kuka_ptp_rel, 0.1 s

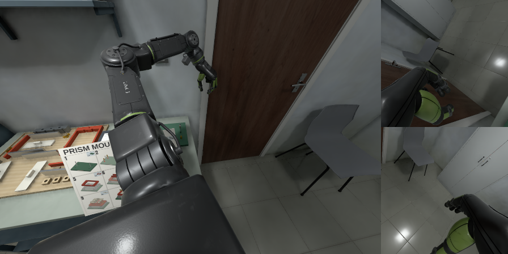R joints 128 92 -82 125 -85 97 -147, 330 -378 1211, 0 0 -100, 100 1 0, 96, tips 15 -12 123, 21 106 124, 4 106 125, -13 107 122, -28 104 102. L joints 18 107 -19 76 128 -72 -64, 372 599 1125, 0 18 -98, -78 62 11, 22, tips 15 -28 124, 24 -65 125, 6 -65 125, -10 -40 66, -21 -39 60. Torso joints 459. Base. Head 66 43. Camera 55 76 1433, 30 67 -68, 91 -41 0

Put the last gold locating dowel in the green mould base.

R: PTP_REL {A1 -0.15, A2 0.23, A3 -0.16, A4 0.25, A5 -0.15, A6 -0.27, A7 0.00}
L: PTP_REL {A1 4.88, A2 0.84, A3 -4.47, A4 0.89, A5 -0.89, A6 0.79, A7 2.25}
L: GRIP(22.4)
SET_torso({t1 1.9})
